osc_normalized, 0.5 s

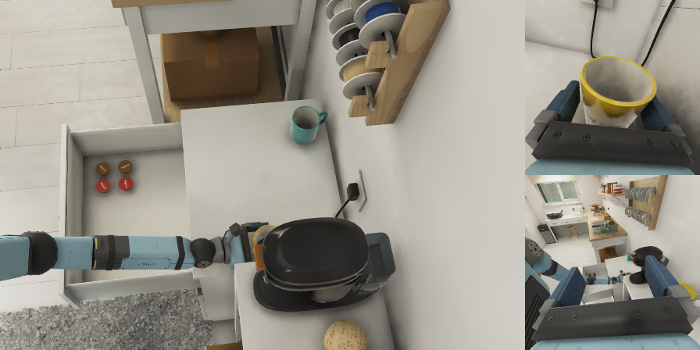R 399 -59 719, 23 97 -7, 97 -22 12, 94. L 656 443 50, 99 6 -14, 6 -100 0, 94. Camera 525 -19 1515, 9 41 -91, 99 -12 4

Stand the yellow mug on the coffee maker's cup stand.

[0.000, 0.000, 0.000, 0.000, 0.000, 0.000, -1.00, 0.020, 0.000, -0.002, 0.000, 0.000, 0.000, -0.15]
